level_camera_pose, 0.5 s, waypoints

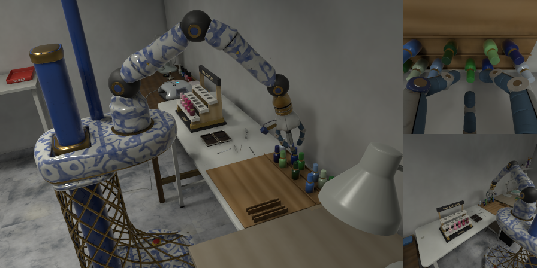R 277 654 1118, 24 97 8, 17 -12 98, 34, tips 0 -25 147, 22 12 147, -21 12 147. Base. Camera 778, -4 46 89, 100 9 0
R569664529524597508517488598034t500500500i500500500m500500500 B500500500

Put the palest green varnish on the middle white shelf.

R587668502526596508518487598034
